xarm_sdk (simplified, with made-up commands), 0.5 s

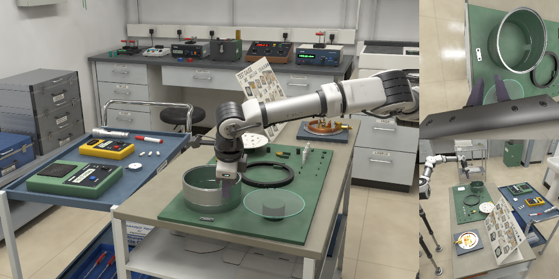R 680 419 117, 16 -33 -93, 21 -91 36, 24. Base. Camera 341 1399 632, 34 -87 -35, -93 -36 -2
arm.set_servo_cartesian([679.9, 418.9, 117.2, 158.8, -4.5, 14.5])
arm.set_gripper_position(186)
base.move(0.0, 0.0, 0.0)

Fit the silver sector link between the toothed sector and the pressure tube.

arm.set_servo_cartesian([737.6, 415.8, 91.7, 179.4, 0.5, 8.3])
